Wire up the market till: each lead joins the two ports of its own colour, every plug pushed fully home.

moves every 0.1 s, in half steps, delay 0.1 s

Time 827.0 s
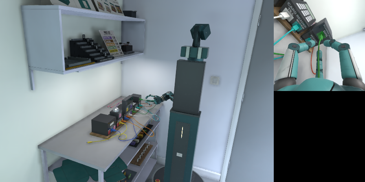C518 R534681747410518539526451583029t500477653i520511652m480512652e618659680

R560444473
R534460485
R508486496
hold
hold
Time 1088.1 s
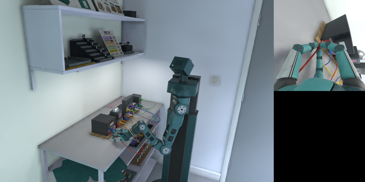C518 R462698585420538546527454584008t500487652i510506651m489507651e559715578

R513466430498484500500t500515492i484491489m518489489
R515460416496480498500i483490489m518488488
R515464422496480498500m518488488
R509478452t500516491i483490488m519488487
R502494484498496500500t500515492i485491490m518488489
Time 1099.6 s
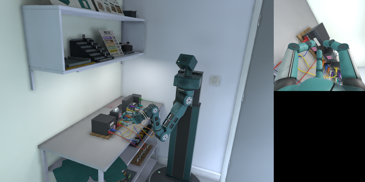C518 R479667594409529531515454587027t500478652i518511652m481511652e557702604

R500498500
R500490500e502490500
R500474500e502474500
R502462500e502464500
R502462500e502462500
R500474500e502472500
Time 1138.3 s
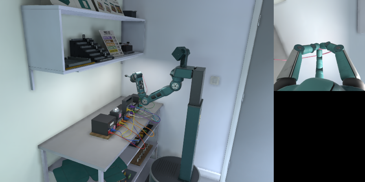C518 R500624784508502600566425496005t500493649i507504650m486508652e527672719

R532448495526490474500
R532446497526490474500
R532444499524492472500
R528444498524494472500
R524444498524494472500
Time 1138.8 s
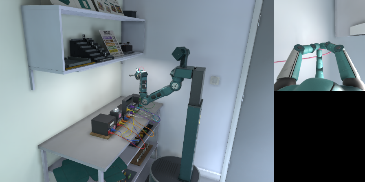C518 R509608783496478597547413482005t500493649i507504650m486508652e528672720

R520440498524494470500
R518438498524494470500
R520436498522494470500
R518436498522496470500
R514436498522498470500
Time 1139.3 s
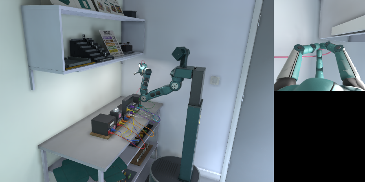C518 R514591782481460590524410464005t500493649i507504650m486508652e525665725

R510436498522498470500
R510434498520500470500t500510494m524486484
R510434500521500468500
R508432500521502468500
R508432498521502468500
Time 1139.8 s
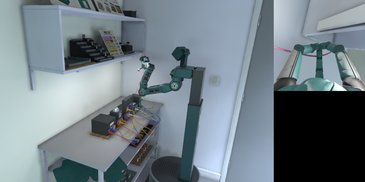C518 R516573781467450580498416446004t500493649i508504650m486508652e521652732

R506432498521502468500
R504434498519504468500
R504434498519506466500
R504432498519506466500
R502432498519506468500
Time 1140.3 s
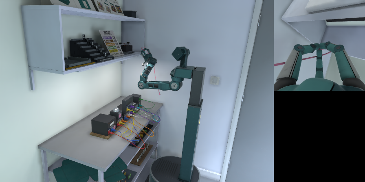C518 R518554781454448572472432433004t500493649i508504650m486508652e519635737

R502434500517506468500
R502434500517508468500
R504432498517508468500
R502434496517508466500
R502434498517508466500
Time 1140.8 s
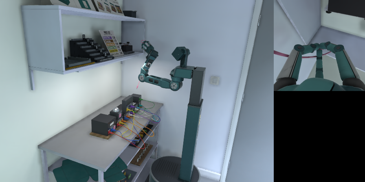C518 R518535780443453568449455427004t500493649i508504650m486508652e520617740

R502432498517510468500
R502434498517510468500
R502434498515510468500
R502434498515510468500
R502436498517508468500
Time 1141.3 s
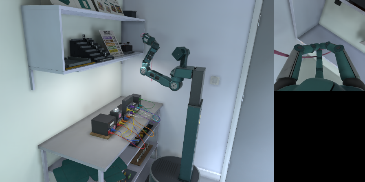C518 R518517780436463567433485428004t500493649i508504650m486508652e523600740

R502440498514508470500
R502464498508506482500
R500488498
R498500500502500500500
hold
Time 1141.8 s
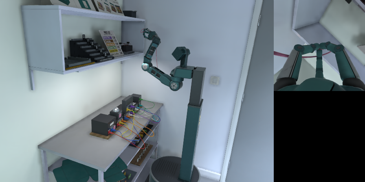C518 R518507780433469568428503431004t500493649i508504650m486508652e527589739

R498500500
hold
hold
hold
hold
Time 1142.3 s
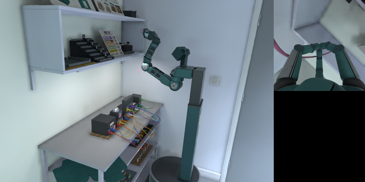C518 R518507780433469568428504431004t500493649i508504650m486508652e526589739

hold
hold
R502500500
hold
R500500500
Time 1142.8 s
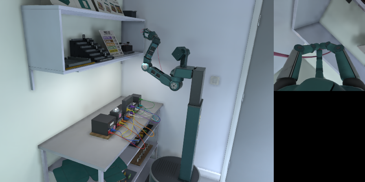C518 R518507780433469568428504431004t500493649i508504650m486508652e527589739

hold
hold
hold
hold
hold
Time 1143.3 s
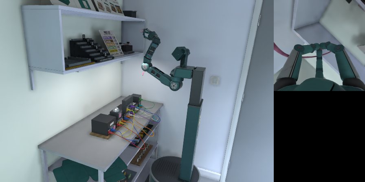C518 R518507780433469568428504431004t500493649i508504650m486508652e526589739

hold
hold
hold
hold
hold
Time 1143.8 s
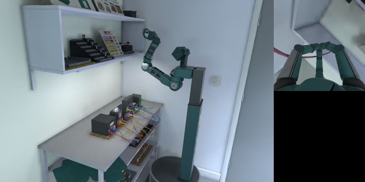C518 R518507780433469568428504431004t500493649i508504650m486508652e526589739

hold
hold
hold
hold
hold
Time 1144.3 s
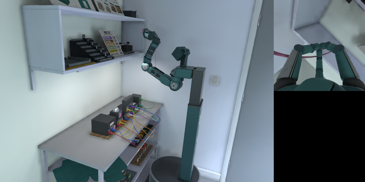C518 R518507780433469568428504431004t500493649i508504650m486508652e526589739

hold
hold
hold
B493500500
B479500500
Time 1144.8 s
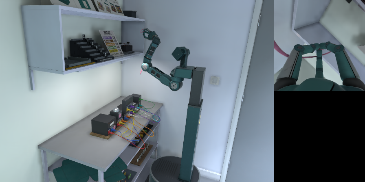C518 R518508780433469568428504431004t500493649i508504650m486508652e526589739

B467500500
B466500500
B475500500
hold
B499500504
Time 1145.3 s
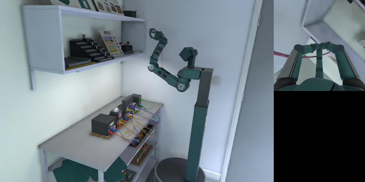C518 R535506773434468568428503431004t500493649i508504650m486508652e539589733

B502500511
B501500519
B500500525
B500500531
R502498496 B500500538
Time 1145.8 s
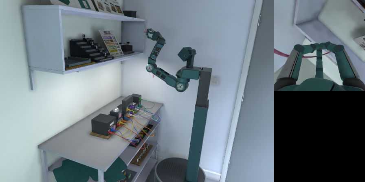C518 R526507766429468562433503426004t500493649i508504650m486508652e536589726

B500500544
B500500550
R500500498 B500500554
R504498496500498500500 B500500559
B500500564
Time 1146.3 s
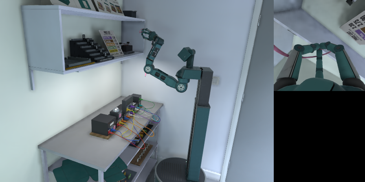C518 R512508748419469549447504415004t500493649i508504650m486508652e531589712

R500500500 B500500569
B500500572
B500500575
B500500578
B500500581
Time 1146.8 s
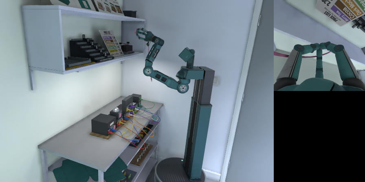C518 R499508715408469525473503404004t500493649i508504650m486508652e527589687

B500500582
B500500583
B500500583
B500500583
B500500583
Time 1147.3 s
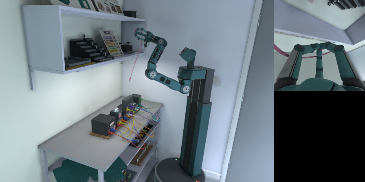C518 R497508669405469492508503400004t500493649i508504650m486508652e534589650

B500500582
B500500580
B500500577
B500500574
B500500571
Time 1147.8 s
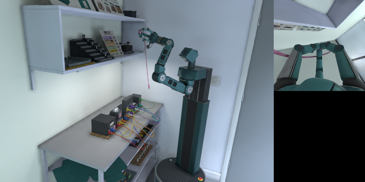C518 R507508632412469464537503407004t500493649i508504650m486508652e548589624

B500500567
B500500563
B500500558
B500500552
B500500547
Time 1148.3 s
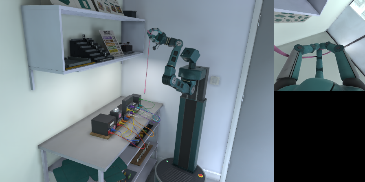C518 R522508607422469446556504417004t500493649i508504650m486508652e562589610

B500500542
B500500535
B500500528
R498500502 B500500522
B500500516
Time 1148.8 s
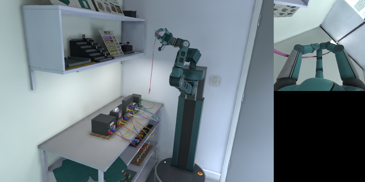C518 R534508594430469435567504426004t500493649i508504650m486508652e574589601

R498500502 B500500509
B501500503
B505500500
B511500499
B517500499
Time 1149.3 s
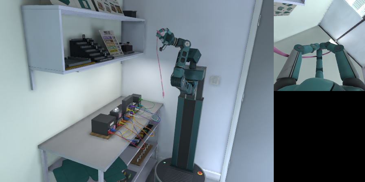C518 R535507591432469434569503428004t500493649i508504650m486508652e576589599

B524500500
B531500500
B536500500
B541500500
R498500498500502500500 B547500500
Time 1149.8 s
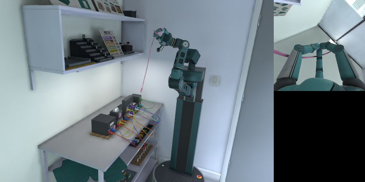C518 R528508576432469434569503427004t500493649i508504650m486508652e570589586

B552500500
B556500500
B559500500
R500500498 B563500500
B566500500
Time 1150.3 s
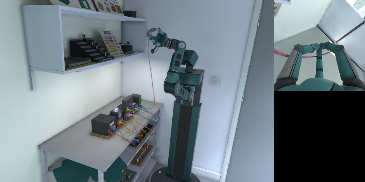C518 R516507548431469434568503427004t500493649i508504650m486508652e558589559

B568500500
B570500500
B572500501
B573500501
B572500500
